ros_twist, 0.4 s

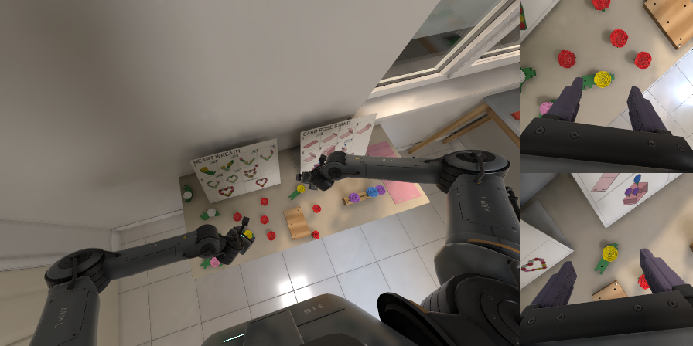R 416 -317 208, 30 -14 -94, -41 -91 0, 94. L 260 36 187, 19 -25 -95, -81 -59 0, 66. Base. Camera 214 -16 1004, 35 -10 -93, -28 -96 0

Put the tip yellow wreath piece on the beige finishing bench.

right_twist: {linear: {x: 0.000, y: -0.001, z: -0.088}, angular: {x: 0.00, y: 0.00, z: 0.00}}
right_gripper: {position: 0.094}
left_twist: {linear: {x: -0.001, y: 0.000, z: -0.090}, angular: {x: 0.00, y: 0.00, z: 0.00}}
left_gripper: {position: 0.066}
cmd_vel: {linear: {x: 0.000, y: 0.000}, angular: {z: 0.000}}
